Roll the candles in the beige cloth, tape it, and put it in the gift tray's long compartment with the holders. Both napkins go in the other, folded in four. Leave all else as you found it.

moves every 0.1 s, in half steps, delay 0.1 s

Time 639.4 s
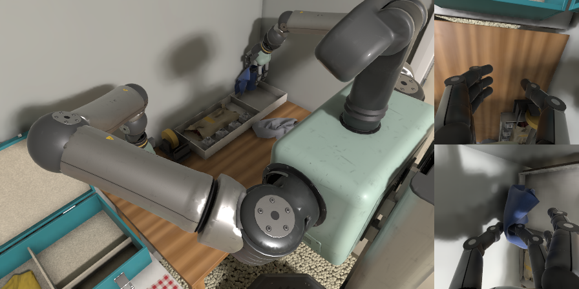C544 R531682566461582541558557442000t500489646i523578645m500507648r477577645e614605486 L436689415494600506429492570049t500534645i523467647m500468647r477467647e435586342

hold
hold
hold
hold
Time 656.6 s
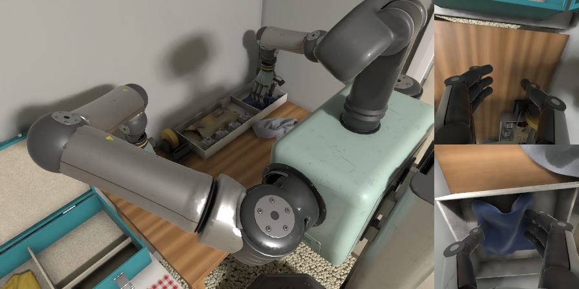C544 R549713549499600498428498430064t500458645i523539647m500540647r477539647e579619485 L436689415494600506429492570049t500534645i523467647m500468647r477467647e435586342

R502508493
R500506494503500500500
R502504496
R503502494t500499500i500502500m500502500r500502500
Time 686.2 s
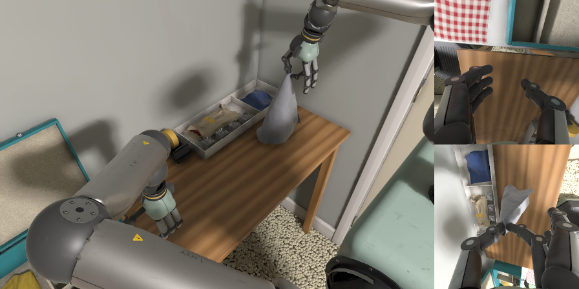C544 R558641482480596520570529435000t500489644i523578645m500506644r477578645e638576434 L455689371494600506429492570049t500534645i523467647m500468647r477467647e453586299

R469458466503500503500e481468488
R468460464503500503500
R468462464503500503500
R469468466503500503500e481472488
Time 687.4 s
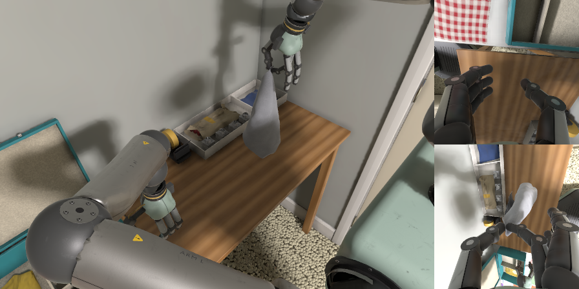C544 R538623462476594525568535436000t500489644i523578645m500506644r477578645e626560426 L455689371494600506429492570049t500534645i523467647m500468647r477467647e453586299

R467488463500502503500
R468488464500502503500m500489496
R468490467501502501500
R469492469501502501500m500489495e471478483
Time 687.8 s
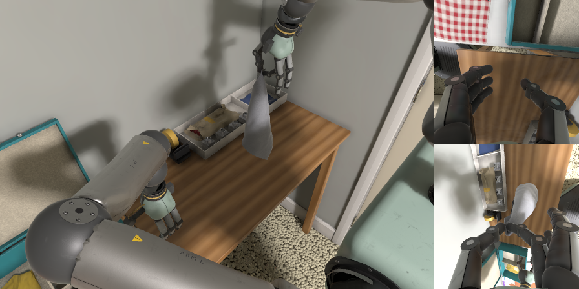C544 R529621453475593526567536435000t500489644i523578645m500506644r477578645e621558425 L454689371494600506429492570049t500534645i523467647m500468647r477467647e453586299

R473492470t500509496e477474478
R477490472500500503500e477480483
R480494478
R485496484
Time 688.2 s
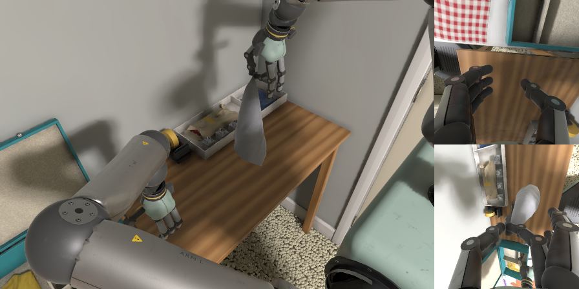C544 R523620448474593526567537435000t500489644i523578645m500506644r477578645e616553421 L454689371494600506429492570049t500534645i523467647m500468647r477467647e453586299

R489496488
R495496491500502500500
hold
hold
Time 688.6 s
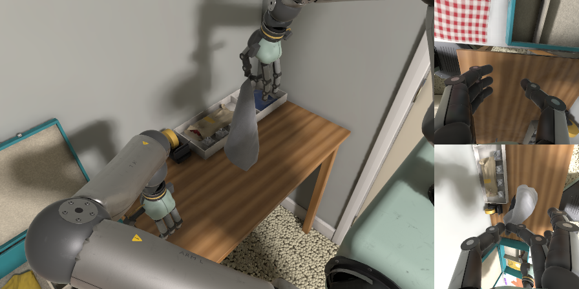C544 R520619445474593526566537434000t500489644i523578645m500506644r477578645e614552420 L454689371494600506429492570049t500534645i523467647m500468647r477467647e453586299

hold
R501498499
hold
R501500499
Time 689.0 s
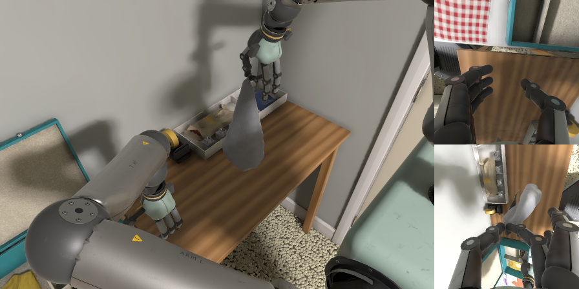C544 R520619445474593526566537434000t500489644i523578645m500506644r477578645e613552420 L454689371494600506429492570049t500534645i523467647m500468647r477467647e453586299

hold
hold
hold
hold
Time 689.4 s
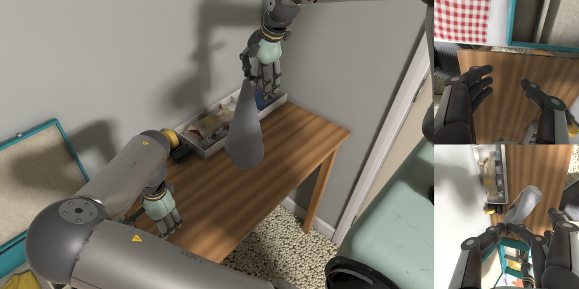C544 R520619445474593526566537434000t500489644i523578645m500506644r477578645e613553420 L454689371494600506429492570049t500534645i523467647m500468647r477467647e453586299

hold
hold
hold
hold
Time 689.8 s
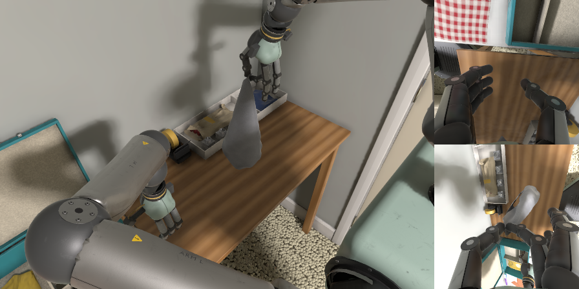C544 R520619445474593526566537434000t500489644i523578645m500506644r477578645e613553420 L454689371494600506429492570049t500534645i523467647m500468647r477467647e453586299

hold
hold
hold
hold
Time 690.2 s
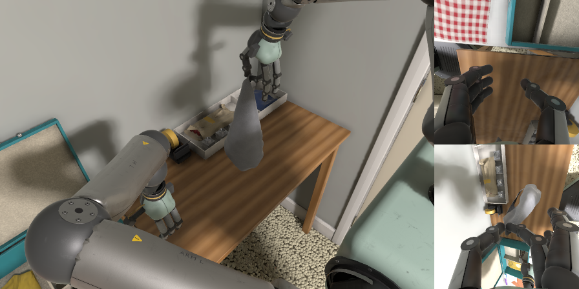C544 R520619445474593526566537434000t500489644i523578645m500506644r477578645e613553420 L454689371494600506429492570049t500534645i523467647m500468647r477467647e453586299

hold
hold
hold
hold
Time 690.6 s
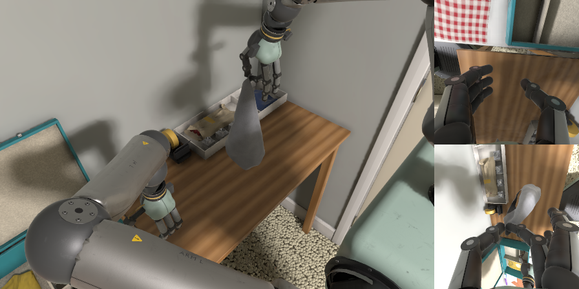C544 R520619445474593526566537434000t500489644i523578645m500506644r477578645e613553420 L454689371494600506429492570049t500534645i523467647m500468647r477467647e453586299

hold
hold
hold
hold
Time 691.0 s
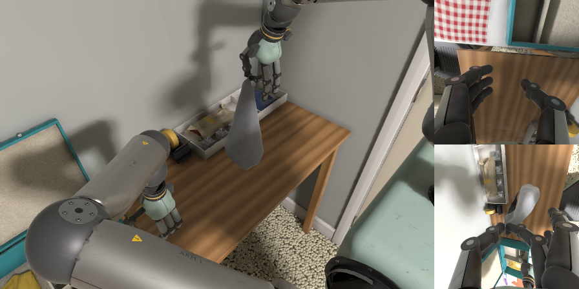C544 R520619445474593526566537434000t500489644i523578645m500506644r477578645e613553420 L454689371494600506429492570049t500534645i523467647m500468647r477467647e453586299

hold
hold
hold
hold
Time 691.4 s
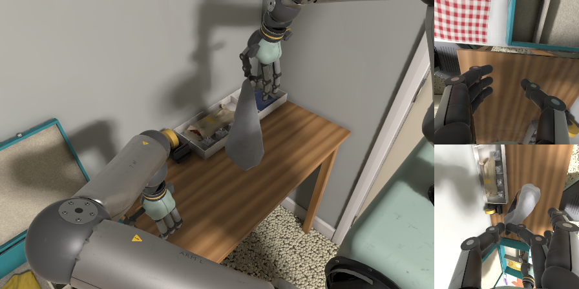C544 R520619445474593526566537434000t500489644i523578645m500506644r477578645e613553420 L454689371494600506429492570049t500534645i523467647m500468647r477467647e453586299

hold
hold
hold
hold
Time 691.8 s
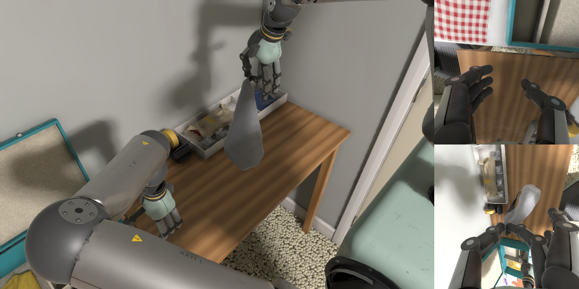C544 R520619445474593526566537434000t500489644i523578645m500506644r477578645e613553420 L454689371494600506429492570049t500534645i523467647m500468647r477467647e453586299

hold
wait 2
R499498496501498501500
R495498494503494500500
R489498491501490499500
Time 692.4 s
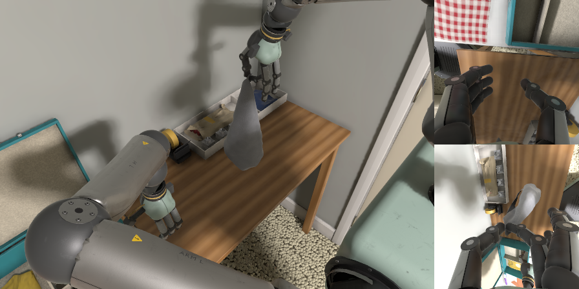C544 R520619444473593527566538435000t500489644i523578645m500506644r477578645e614553420 L454689371494600506429492570049t500534645i523467647m500468647r477467647e453586299

R482496486501488499500
R477496483503484497500
R471496480504480496500
R469498477504476496500
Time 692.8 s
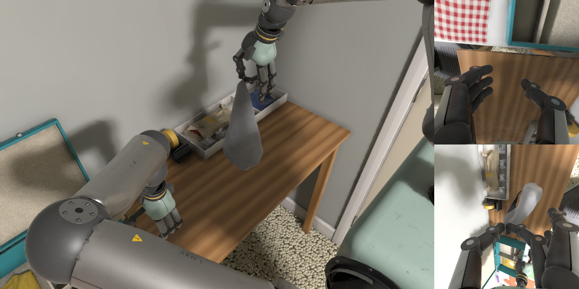C544 R515619442472593525574537444000t500489644i523578645m500506644r477578645e611552420 L454689371494600506429492570049t500534645i523467647m500468647r477467647e453586299

R464496475504474496500
R462496475504472496500
R460496474504472496500
R460496474504472496500
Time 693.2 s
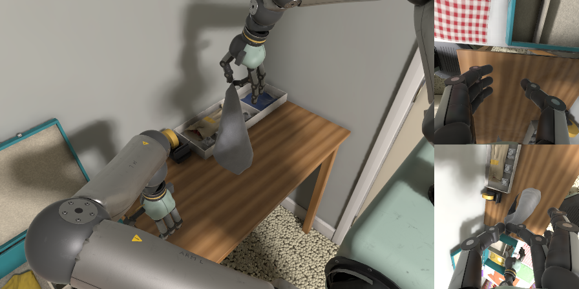C544 R507619437471593523585536461000t500489644i523578645m500506644r477578645e604551417 L454689371494600506429492570049t500534645i523467647m500468647r477467647e453586299

R459496472504472496500e461494481
R460496474504472496500e460494479
R462496475504472496500e461498481
R464498478503474497500
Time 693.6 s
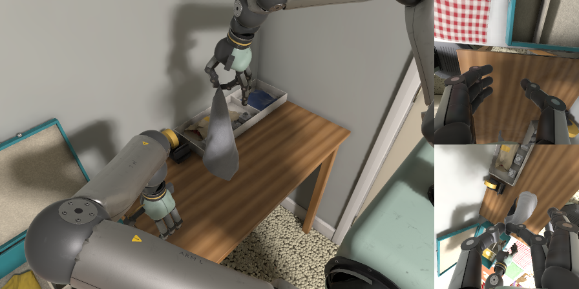C544 R497618431470593520592534481000t500489644i523578645m500506644r477578645e596549413 L454689371494600506429492570049t500534645i523467647m500468647r477467647e453586299

R466498477503476497500
R467498478504478499500
R467498478504478499500
R464500478504476499500
